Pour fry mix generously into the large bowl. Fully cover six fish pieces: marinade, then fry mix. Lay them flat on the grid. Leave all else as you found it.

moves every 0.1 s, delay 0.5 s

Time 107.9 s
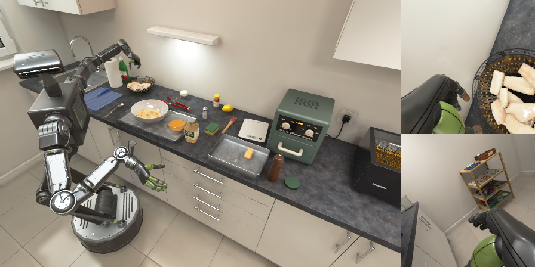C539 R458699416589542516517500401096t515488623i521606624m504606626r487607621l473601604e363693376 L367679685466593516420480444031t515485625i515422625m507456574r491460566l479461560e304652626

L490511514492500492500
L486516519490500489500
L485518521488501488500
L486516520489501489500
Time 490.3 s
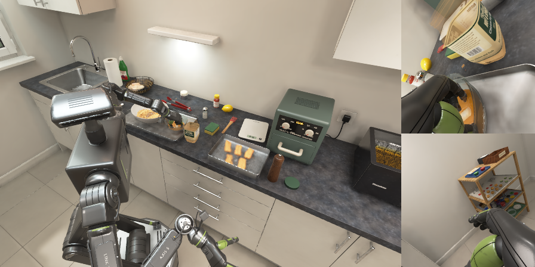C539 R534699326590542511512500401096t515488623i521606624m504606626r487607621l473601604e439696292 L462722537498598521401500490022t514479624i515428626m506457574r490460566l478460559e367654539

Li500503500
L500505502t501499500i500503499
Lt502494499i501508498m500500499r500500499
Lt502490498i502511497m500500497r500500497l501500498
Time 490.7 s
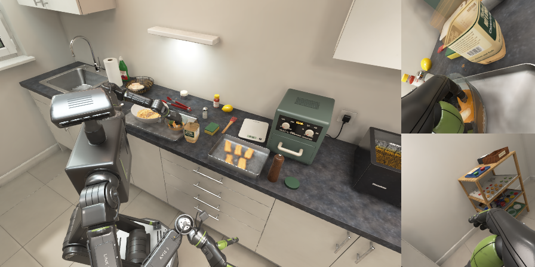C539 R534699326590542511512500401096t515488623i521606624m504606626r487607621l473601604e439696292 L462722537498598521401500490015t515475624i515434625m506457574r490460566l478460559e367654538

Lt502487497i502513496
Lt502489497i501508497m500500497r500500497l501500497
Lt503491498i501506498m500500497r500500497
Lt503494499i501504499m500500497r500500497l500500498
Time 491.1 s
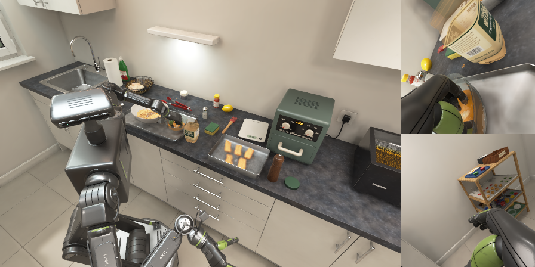C539 R534699326590542511512500401096t515488623i521606624m504606626r487607621l473601604e439696292 L462722537498598521401500490011t514473624i515437625m506457574r490460566l478460559e367654539

Lt502496500i500502500m500500497r500500497l500500498
Lm500500497r500500497l500500498
L500501501t502497500i500501500m500500497r500499498l500499498
L500495501l500499499
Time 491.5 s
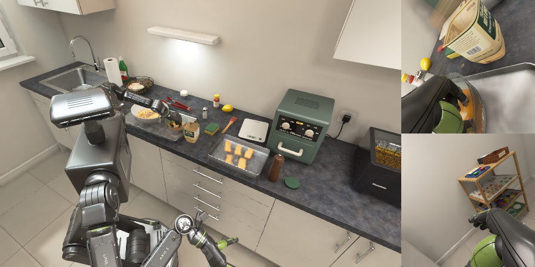C539 R534699326590542511512500401096t515488623i521606624m504606626r487607621l473601604e439696292 L462722537498598521401500490004t513469623i516444624m506456571r490460563l479460556e367654539

L500489502m500500501r499499501l500500501
L499486502t501499500i500501500m500500503r499500502l500501502
L499485503m500500504r500500503l500501503
L499482505i500501500m500500503r500500503
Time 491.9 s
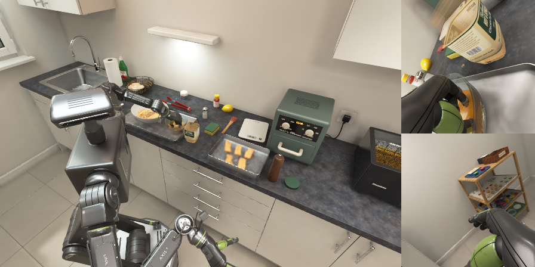C539 R534699326590542511512500401096t515488623i521606624m504606626r487607621l473601604e439696292 L462722537498598521401500490005t513469624i516443624m506456567r490460559l479460554e367654539

L498480509499499500500t501497500m500500503l501500502
L498478513496499500500r500500502
L498479516493500500500e495503498
L497485519490501499500l500500501
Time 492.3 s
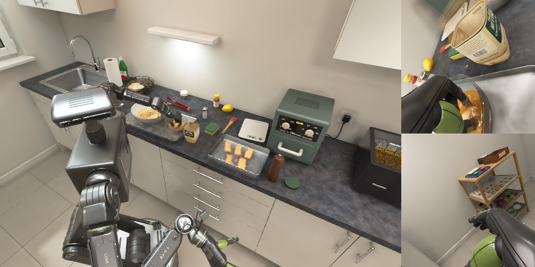C539 R534699326590543511512500401096t515488623i521606624m504606626r487607621l473601604e439696292 L462718538498598521401500490007t515471625i516441625m506456568r490459560l478460555e366654538

L498492522487501498500t500498499
L497498527486500498500m500500501
L497500528488500498500r500500501
L498499522491500498500
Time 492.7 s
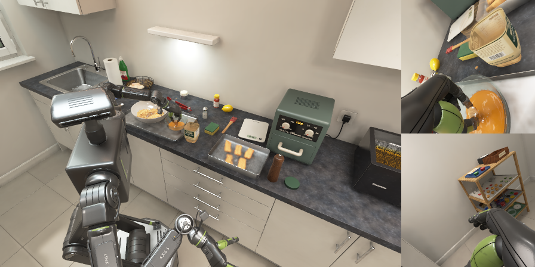C539 R534699326590542511512500401096t515488623i521606624m504606626r487607621l473601604e439696292 L461709543498599517401500489007t515470625i516441625m506456571r490459563l479460557e364653537

L499499512495500499500i500503500
L500505501501500500500t500497500
L500512493506499501500
L501514489511499502500
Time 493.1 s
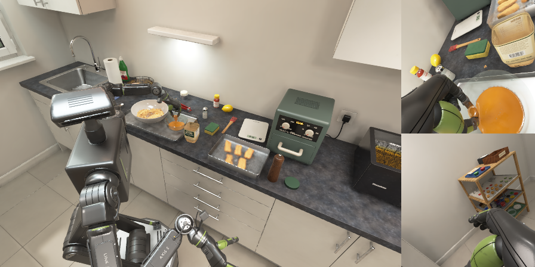C539 R534699326590542511512500401096t515488623i521606624m504606626r487607621l473601604e438695292 L460707553500600498401500489007t515470625i516441626m506456572r490459564l479460558e363654537

L501514487513500502500i501503499
L501515486514500502500t500497499
L501515486513500501500
L502513486510500501500
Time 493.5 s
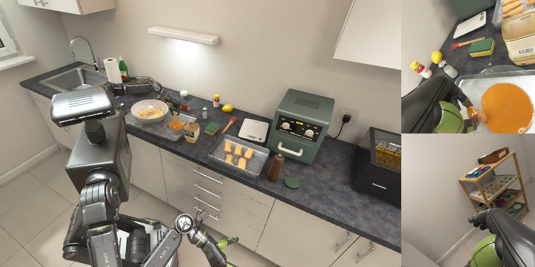C539 R534699326590542511512500401096t515488623i521606624m504606626r487607621l473601604e438695292 L460709557501600494401500489006t515470625i516441626m506456572r490459565l479460558e364655537

L501512486506500501500
L501511486
L501509487
L501504493
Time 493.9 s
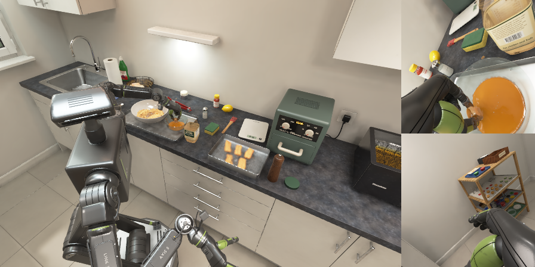C539 R534699326590542511512500401096t515488623i521606624m504606626r487607621l473601604e438695292 L460715553498599511401499489006t515470625i516442626m506456572r490459565l479460558e363653537

hold
hold
hold
hold
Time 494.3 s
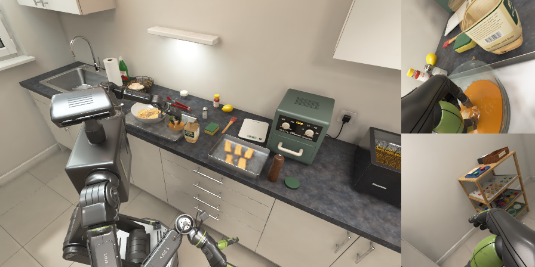C539 R534699326590542511512500401096t515488623i521606624m504606626r487607621l473601604e438695292 L461720546498598521401500489006t515470625i516442626m506456573r490459565l479460558e365652538

L499500501
hold
L499500501
hold
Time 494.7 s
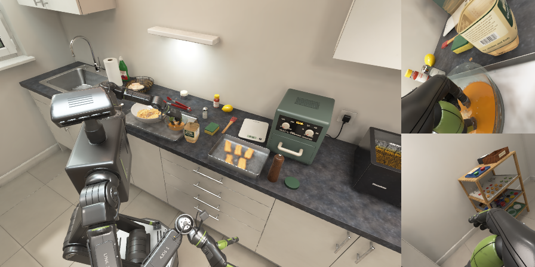C539 R534699326590542511512500401096t515488623i521606624m504606626r487607621l473601604e438695292 L461721545498598521401500489006t515470625i516442626m506456573r490459565l479460558e365653538

Ll500500501
hold
hold
hold
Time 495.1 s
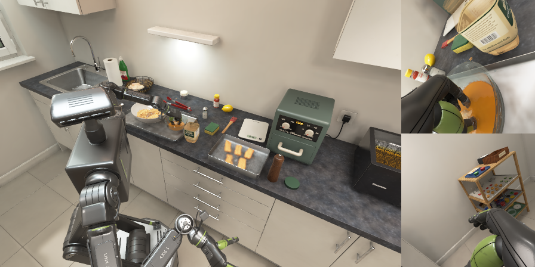C539 R534699326590542511512500401096t515488623i521606624m504606626r487607621l473601604e438695292 L461721545498598521401500489006t515470625i516442626m506456573r490459565l479460558e365653538

hold
Lt500501500i500497500m500500501
Lt500506500i499490500r500501501l501501501
Lt500509500i499487500m500500502
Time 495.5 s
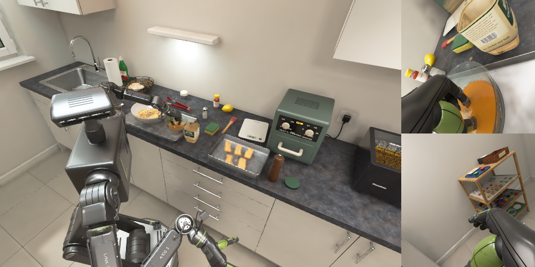C539 R534699326590542511512500401096t515488623i521606624m504606626r487607621l473601604e438695292 L461721545498598521401500489005t515469624i516442626m506456573r490459565l478460559e365653538

Lt500508500i499488500
Li499493500
Li500498500
hold
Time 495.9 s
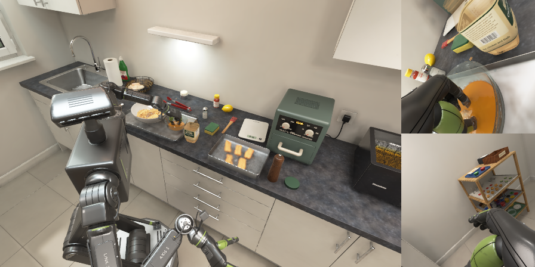C539 R534699326590542511512500401096t515488623i521606624m504606626r487607621l473601604e438695292 L461721545498598521401500489007t515470625i516440626m506456573r490459565l478460559e365653538

hold
hold
L500496500e500505500
L500486500
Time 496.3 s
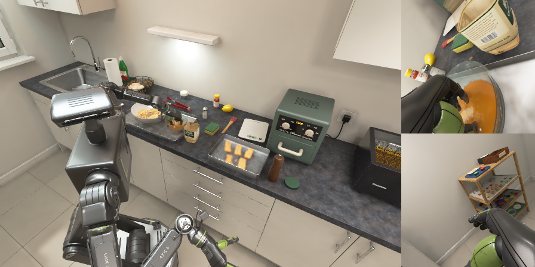C539 R534699326590542511512500401096t515488623i521606624m504606626r487607621l473601604e438695292 L461721545498598521401500489022t515479625i515427626m506456575r490460566l479461560e365653538

L499477502
L498473506
L499476509
L499487507
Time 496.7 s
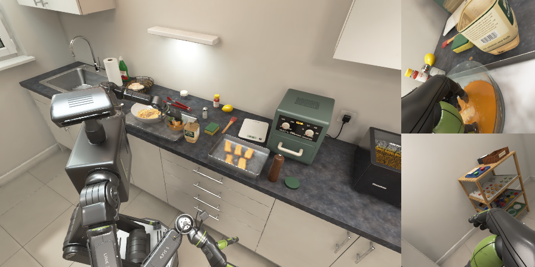C539 R534699326590542511512500401096t515488623i521606624m504606626r487607621l473601604e438695292 L461721545498598521401500489022t515479625i515427626m506456575r490460566l479461560e365653538

L500496502
hold
hold
hold
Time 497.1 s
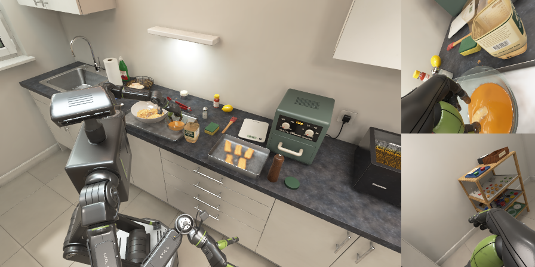C539 R534699326590542511512500401096t515488623i521606624m504606626r487607621l473601604e438695292 L461713547498598521401500489022t515479625i515427626m506456575r490460566l479461560e363653537

hold
hold
L500499499
hold
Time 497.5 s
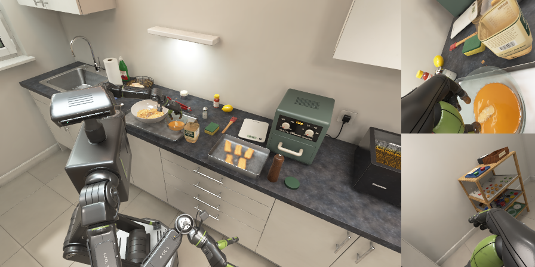C539 R534699326590542511512500401096t515488623i521606624m504606626r487607621l473601604e438695292 L461710548498598521401500489022t515479625i515427626m506456575r490460566l479461560e363653537

hold
hold
hold
hold
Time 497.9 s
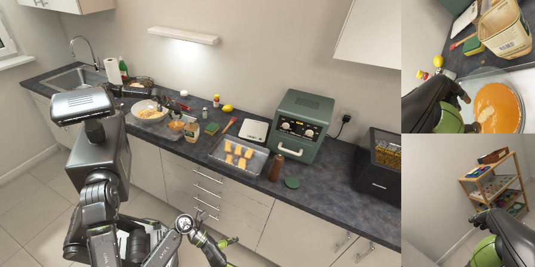C539 R534699326590542511512500401096t515488623i521606624m504606626r487607621l473601604e438695292 L461710548498598521401500489022t515479625i515427626m506456575r490460566l479461560e363653537

L500506496500496500500
L499513494500493500500
L499518496500495500500
L500519498
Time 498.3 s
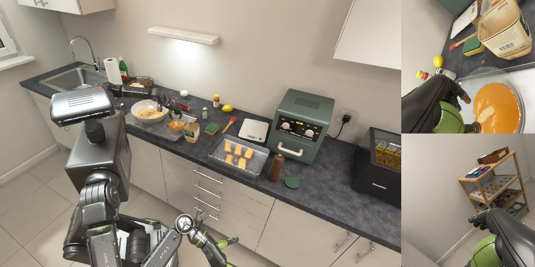C539 R534699326590542511512500401096t515488623i521606624m504606626r487607621l473601604e438695292 L461710548498598521401500489022t515479625i515427626m506456575r490460566l479461560e363653537

L500519499
L500517500
L500509500
L500502500
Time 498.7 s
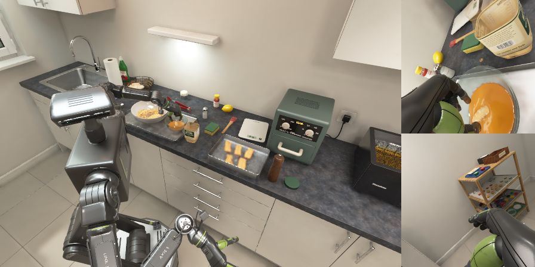C539 R534699326590542511512500401096t515488623i521606624m504606626r487607621l473601604e438695292 L460714547496598520401500483022t515479625i515427626m506456575r490460566l479461560e363653537

hold
hold
hold
hold
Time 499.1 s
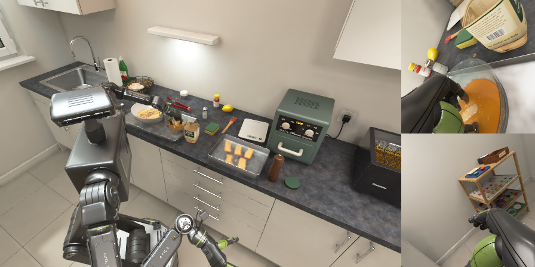C539 R534699326590542511512500401096t515488623i521606624m504606626r487607621l473601604e438695292 L460722547496598520402500483022t515479625i515427626m506456575r490460566l479461560e365653538

hold
hold
hold
hold
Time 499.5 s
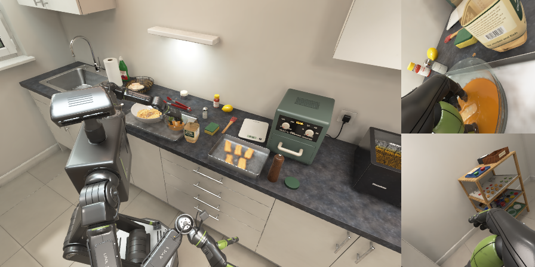C539 R534699326590542511512500401096t515488623i521606624m504606626r487607621l473601604e438695292 L460722547496598520402500483022t515479625i515427626m506456575r490460566l479461560e366653538

hold
hold
L500500500t500496500i500504500
L500501500t500493500i500508500
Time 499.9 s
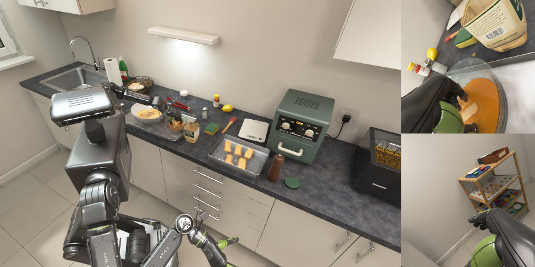C539 R534699326590542511512500401096t515488623i521606624m504606626r487607621l473601604e438695292 L461722547496598520402500483022t515479625i515427626m506456575r490460566l479461560e366653538

Lt500493499i500507499m500500498r500499499l500499499
Lt500492498i500507498m500500497r500500497l500500497
Lt500493498i500506498m500500497
Lm500500497r500500497l500500497
